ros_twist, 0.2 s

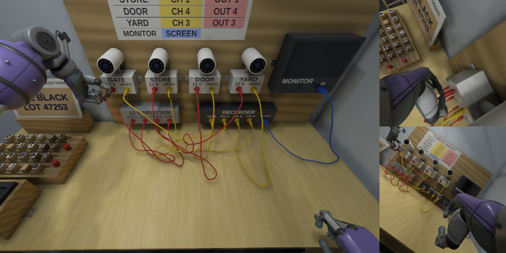R 283 -299 82, 57 5 -82, 82 7 57, 12, tips 17 28 107, 17 67 108, 6 43 74, -10 40 66. L 665 278 214, 26 -80 -55, -6 -58 81, 0, tips 16 -35 106, 19 -54 108, 7 -44 64, -10 -42 56. Base. Head 0 43. Camera 175 0 515, 74 0 -67, 0 -100 0

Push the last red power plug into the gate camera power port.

right_twist: {linear: {x: 0.000, y: 0.000, z: 0.000}, angular: {x: 0.00, y: 0.00, z: 0.00}}
right_gripper: {position: 0.012}
right_thumb: {thumb_x: 0.000, thumb_y: 0.000, thumb_z: 0.000}
right_index: {index_x: 0.000, index_y: 0.000, index_z: 0.000}
right_middle: {middle_x: 0.000, middle_y: 0.000, middle_z: 0.000}
right_ring: {ring_x: 0.000, ring_y: 0.000, ring_z: 0.000}
left_twist: {linear: {x: 0.000, y: 0.000, z: 0.000}, angular: {x: 0.00, y: 0.00, z: 0.00}}
left_gripper: {position: 0.000}
left_thumb: {thumb_x: 0.000, thumb_y: 0.000, thumb_z: 0.000}
left_index: {index_x: 0.000, index_y: 0.000, index_z: 0.000}
left_middle: {middle_x: 0.000, middle_y: 0.000, middle_z: 0.000}
left_ring: {ring_x: 0.000, ring_y: 0.000, ring_z: 0.000}
cmd_vel: {linear: {x: 0.000, y: 0.000}, angular: {z: 0.00}}
head: {pan: 0.00, tilt: 0.00}
